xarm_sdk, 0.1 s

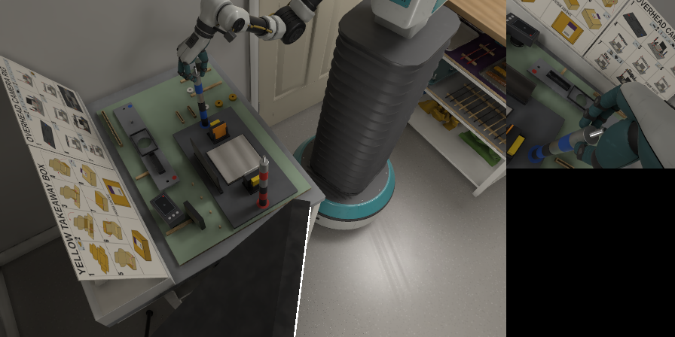R 578 -352 1076, 0 0 -100, 98 -21 0, 19, tips 17 28 124, 24 59 125, 6 64 125, -10 43 56, -22 42 50. Base. Camera 1094 392 1948, -38 -37 -85, -69 73 -1
arm.set_servo_cartesian([577.7, -352.1, 1076.5, 179.9, -0.1, 77.6])
arm.set_gripper_position(165)
arm.move_thumb(16.8, 27.6, 124.3)
arm.move_index(23.9, 58.9, 125.1)
arm.move_middle(5.7, 63.5, 125.3)
arm.move_ring(-9.8, 43.0, 55.6)
arm.move_little(-21.8, 41.7, 50.5)
base.move(0.0, 0.0, 0.0)

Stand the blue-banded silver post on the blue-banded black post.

arm.set_servo_cartesian([576.6, -355.4, 1075.0, 180.0, 0.2, 77.5])
arm.set_gripper_position(33)
arm.move_thumb(13.8, 31.5, 123.3)
arm.move_index(23.0, 55.6, 124.3)
arm.move_middle(5.7, 62.5, 125.3)
arm.move_ring(-10.1, 42.9, 55.6)
arm.move_little(-21.4, 41.7, 50.5)
base.move(-0.1, 0.0, 0.0)
